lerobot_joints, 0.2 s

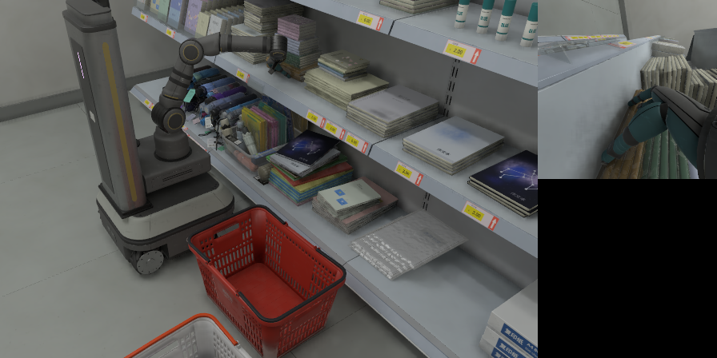R joints -4 21 -40 77 63 88 -141, 531 -79 620, 57 2 -82, -3 100 1, 59, tips 11 -11 103, 13 85 104, 5 37 63. Torso joints 8. Base. Camera -602 -1592 1378, 48 68 -56, 82 -58 0
{"j1.pos": -3.7, "j2.pos": 20.9, "j3.pos": -40.2, "j4.pos": 76.9, "j5.pos": 62.7, "j6.pos": 87.9, "j7.pos": -141.0, "grip.pos": 73, "thumb_x.pos": 10.9, "thumb_y.pos": -10.6, "thumb_z.pos": 102.6, "index_x.pos": 13.4, "index_y.pos": 84.5, "index_z.pos": 104.4, "middle_x.pos": 4.9, "middle_y.pos": 36.6, "middle_z.pos": 62.9, "t1.pos": 8.0, "forward.pos": 0.0, "left.pos": 0.0, "turn_left.pos": 0.0}

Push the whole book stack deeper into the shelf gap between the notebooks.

{"j1.pos": -3.4, "j2.pos": 21.9, "j3.pos": -40.0, "j4.pos": 75.4, "j5.pos": 63.3, "j6.pos": 87.9, "j7.pos": -140.6, "grip.pos": 68, "thumb_x.pos": 5.3, "thumb_y.pos": -9.5, "thumb_z.pos": 101.8, "index_x.pos": 11.4, "index_y.pos": 77.6, "index_z.pos": 105.9, "middle_x.pos": 5.0, "middle_y.pos": 36.7, "middle_z.pos": 62.4, "t1.pos": 8.1, "forward.pos": 0.1, "left.pos": 0.0, "turn_left.pos": 0.0}
